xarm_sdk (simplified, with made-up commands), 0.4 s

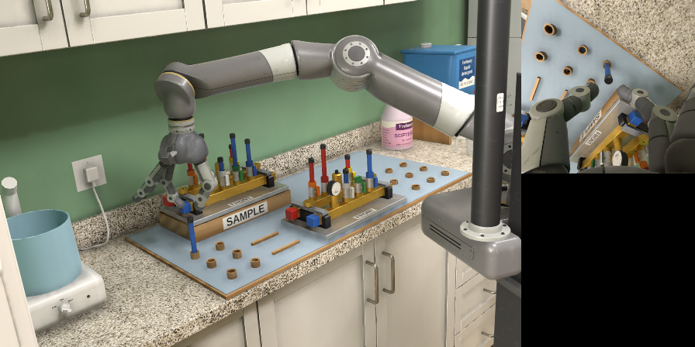R 360 665 1043, 3 3 -100, 57 82 4, 27, tips 0 -26 176, 30 123 159, 0 24 178, -30 125 157. Camera -887 789 1502, 92 -23 -31, -27 -96 -9
arm.set_servo_cartesian([359.9, 665.1, 1042.5, 177.6, 0.2, 145.2])
arm.set_gripper_position(149)
arm.move_thumb(0.0, -26.1, 176.1)
arm.move_index(30.3, 122.6, 158.9)
arm.move_middle(0.0, 23.9, 178.0)
arm.move_ring(-30.3, 124.6, 156.8)

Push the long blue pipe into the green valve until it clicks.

arm.set_servo_cartesian([360.1, 668.5, 1030.2, 176.9, -0.2, 144.7])
arm.set_gripper_position(152)
arm.move_thumb(0.0, -25.7, 175.5)
arm.move_index(30.3, 125.2, 156.4)
arm.move_middle(0.0, 23.8, 178.0)
arm.move_ring(-30.3, 125.2, 157.3)
